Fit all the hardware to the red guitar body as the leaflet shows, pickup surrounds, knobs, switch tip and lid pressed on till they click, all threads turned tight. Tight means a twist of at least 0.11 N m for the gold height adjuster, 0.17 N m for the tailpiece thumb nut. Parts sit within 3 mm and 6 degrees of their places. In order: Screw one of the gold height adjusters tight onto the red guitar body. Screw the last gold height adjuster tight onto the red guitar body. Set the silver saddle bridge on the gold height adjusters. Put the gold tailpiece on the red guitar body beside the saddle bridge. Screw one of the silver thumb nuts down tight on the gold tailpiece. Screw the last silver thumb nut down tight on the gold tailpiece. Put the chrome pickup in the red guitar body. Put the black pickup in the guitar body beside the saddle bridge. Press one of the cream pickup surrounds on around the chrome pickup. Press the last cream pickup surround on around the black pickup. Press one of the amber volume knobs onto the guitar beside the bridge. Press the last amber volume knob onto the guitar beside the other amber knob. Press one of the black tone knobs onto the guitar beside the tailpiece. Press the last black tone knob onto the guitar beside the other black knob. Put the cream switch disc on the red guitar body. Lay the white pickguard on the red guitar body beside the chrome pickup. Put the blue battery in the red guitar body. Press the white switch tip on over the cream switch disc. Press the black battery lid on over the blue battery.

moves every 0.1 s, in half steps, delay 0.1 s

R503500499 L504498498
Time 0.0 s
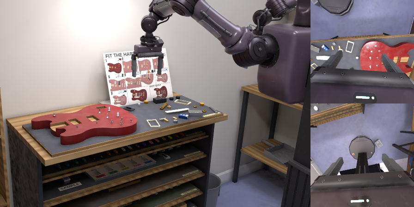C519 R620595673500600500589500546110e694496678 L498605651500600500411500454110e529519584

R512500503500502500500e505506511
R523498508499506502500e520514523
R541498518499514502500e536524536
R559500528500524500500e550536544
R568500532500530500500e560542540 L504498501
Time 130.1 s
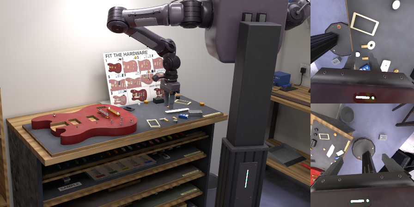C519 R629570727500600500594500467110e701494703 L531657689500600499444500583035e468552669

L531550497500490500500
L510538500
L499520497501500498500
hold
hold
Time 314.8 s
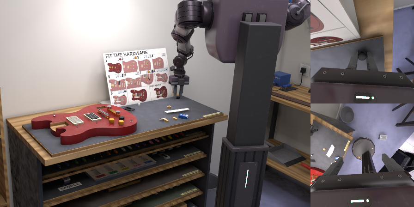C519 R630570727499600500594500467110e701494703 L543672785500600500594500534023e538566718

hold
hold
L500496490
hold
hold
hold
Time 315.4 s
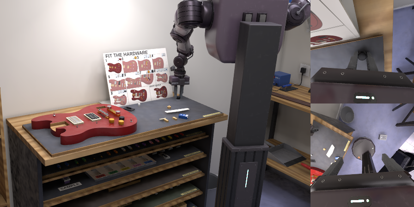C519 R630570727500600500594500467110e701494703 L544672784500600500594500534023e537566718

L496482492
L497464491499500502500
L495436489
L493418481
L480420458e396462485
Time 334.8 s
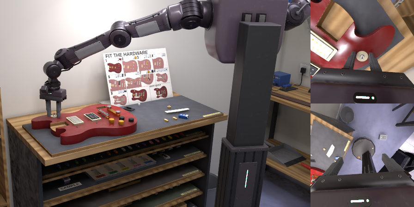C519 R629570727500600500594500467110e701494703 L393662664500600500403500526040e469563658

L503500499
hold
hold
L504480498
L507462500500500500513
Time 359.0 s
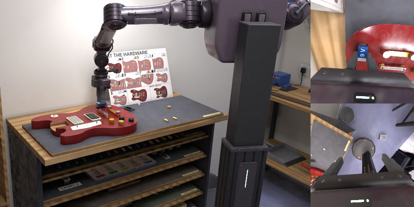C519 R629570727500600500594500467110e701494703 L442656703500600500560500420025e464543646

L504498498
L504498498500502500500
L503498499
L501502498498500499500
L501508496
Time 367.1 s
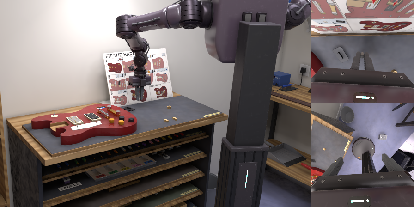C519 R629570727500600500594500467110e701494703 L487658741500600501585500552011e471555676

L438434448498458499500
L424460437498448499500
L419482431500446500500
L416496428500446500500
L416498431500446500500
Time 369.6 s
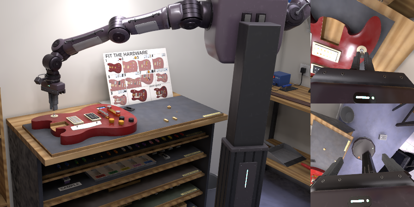C519 R629570727500600500594500467110e701494703 L393654665500600500418500557011e467558659

hold
hold
hold
hold
L505496496
L508496496
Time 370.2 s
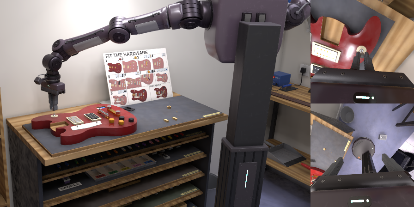C519 R629570727500600500594500467110e701494703 L393654666500600500418500557011e467558659

hold
hold
hold
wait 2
L506500499
L507504497
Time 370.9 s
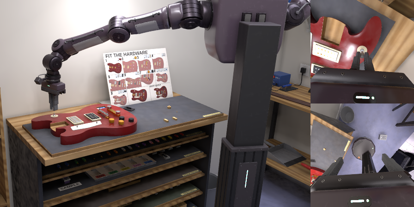C519 R629570727500600500594500467110e701494703 L393654665500600500418500557011e467558659

L505508496
L504508498e504512505
L504508498e501506503
L504508498500500500500e500502500
L504506498e502504501
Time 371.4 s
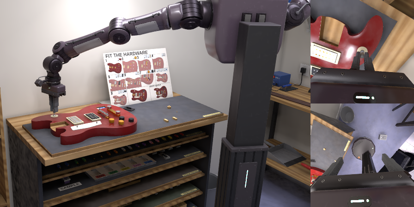C519 R629570727500600500594500467110e701494703 L393657665500600500418500557011e468559659

L506506499e502506501
L506506499e502508504
Le502506504
hold
hold
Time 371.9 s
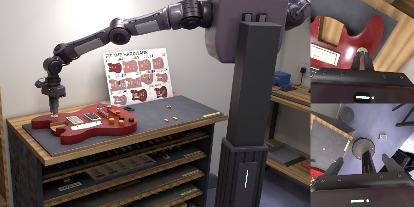C519 R629570727500600500594500467110e701494703 L393658665500600500418500557011e468560659

L504506498
L506510499
L506512499
L506514499
L506514499
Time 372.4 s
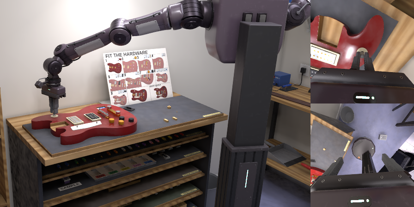C519 R629570727500600500594500467110e701494703 L393658665500600500418499557011e468561659

hold
L506502499
L506500499
L504496498
L504494498
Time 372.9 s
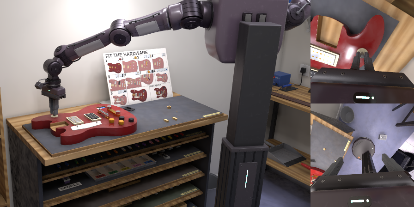C519 R629570727500600500594500467110e701494703 L393659665500600500418500557011e468561659

hold
hold
L504494498500500500510
L504494498500500500508
hold
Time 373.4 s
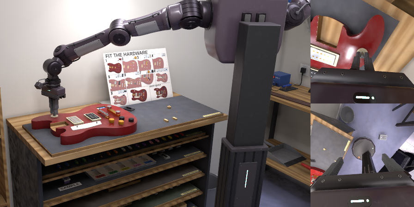C519 R629570727500600500594500467110e701494703 L393659665501600500418501557011e468561659

hold
hold
hold
hold
L506498499
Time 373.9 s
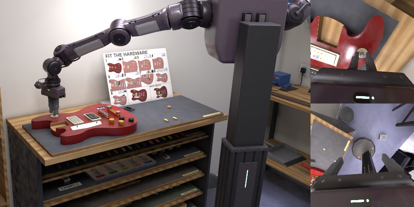C519 R629570727500600500594500467110e701494703 L393659665500600500418500557019e468561659

hold
hold
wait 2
L504480498
L507466500
L532464514499504502500
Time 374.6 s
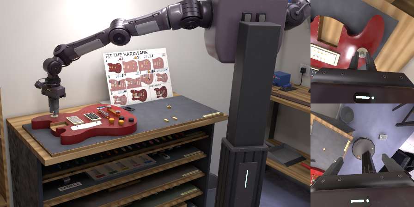C519 R629570727500600500594500467110e701494703 L393656665500600500418500557019e467557658

L557468534500512500500
L573472552500528500500
L588488562500542500500
L595496570500550500500
L595498570501552498500
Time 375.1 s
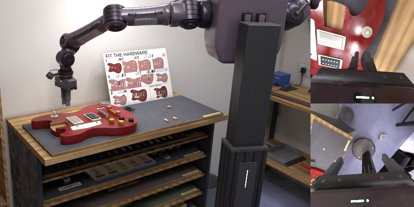C519 R629570727500600500594500467110e701494703 L410651678499600500435500576019e464542641

L597500568501552498500
L595500567501550498500
L593498566500550500500
L593498566500552500500
L596498565500552500500
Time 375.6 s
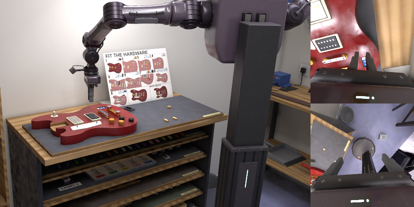C519 R629570727500600500594500467110e701494703 L438651699499600500484500599019e464542641

L595498567500550500500
L594500568501550498500
L593502566501550498500
L592510564500550500500e503516563
L590520563500550500500e508522573
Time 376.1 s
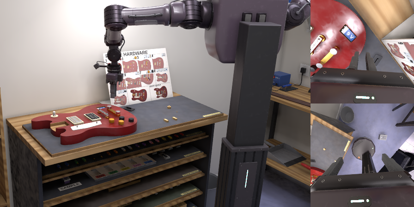C519 R629570727500600500594500467110e701494703 L461652716500600501527500596019e464546653

L575534553500536500500
L557552536500518500500
L531552521500508500500
L511540505
L502520497
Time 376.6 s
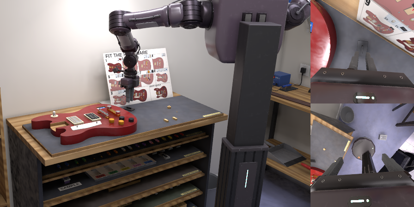C519 R629570727500600500594500467110e701494703 L476663728500600500549501587019e468553666

hold
L501498498
hold
hold
hold
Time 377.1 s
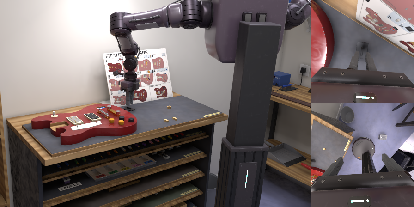C519 R629570727500600500594500467110e701494703 L476665727500600500549500587019e468554666

hold
L500500500
hold
hold
L499510497
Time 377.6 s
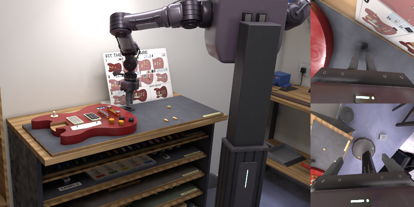C519 R629570727500600500594500467110e701494703 L476665728500600500549500587019e468554666

L496520495500502500500
L499522494
L501518498
L501510498
hold
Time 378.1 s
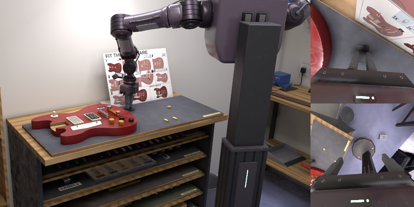C519 R629570727500600500594500467110e701494703 L475670727500600500550500587019e469556668

hold
L502498497500500500481
hold
hold
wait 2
L503498499
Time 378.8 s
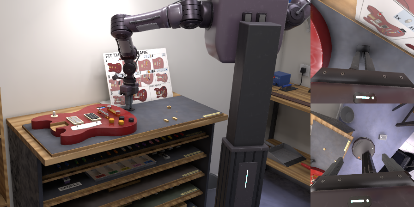C519 R629570727500600500594500467110e701494703 L475671727500600500550500587005e469556668

hold
hold
hold
L501482498503500499500
L501464498
L501442496500498500500
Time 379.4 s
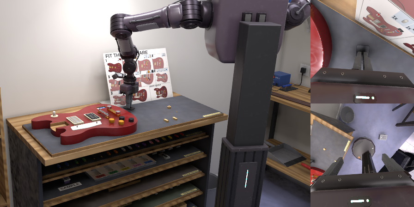C519 R629570727500600500594500467110e701494703 L475667727500600501550499587005e468554666

L497426493500492500500
L486428485500476500500
L473440479500460500500
L461456469498452499500
L453468463498450499500
